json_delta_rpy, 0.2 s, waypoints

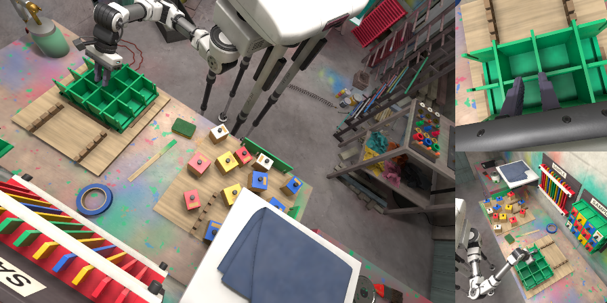R 687 -151 1032, 47 19 -86, 38 -92 0, 23. Base. Camera 748 466 1753, -38 -16 -91, -78 59 22

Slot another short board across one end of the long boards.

{"arm": {"position": {"x": -16.6, "y": 57.2, "z": -2.0}, "rotation": {"roll": 0.0, "pitch": 0.2, "yaw": 0.3}}, "base": {"forward": 0.1, "left": 0.0, "turn_left": 0.0}}
